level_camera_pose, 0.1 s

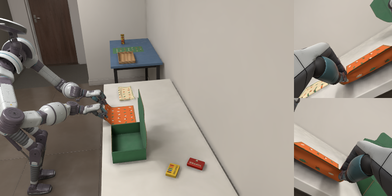R -345 974 1551, 58 81 8, 81 -58 12, 0, tips 21 51 154, 25 68 156, 8 54 93. L -379 971 1765, 56 82 8, -81 57 -13, 0, tips 19 -51 154, 26 -65 155, 9 -56 79. Base. Camera 1041, -1 47 88, 100 3 0
R414743638558581508581442512000t500500500i500500500m500500500 L405743691556582508419557487000t500500500i500500500m500500500 B500500500

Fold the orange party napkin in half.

R418738639546589506588453513000t502521493i503480493m500499496 L410738692545589506412545487001t505475490i503523490
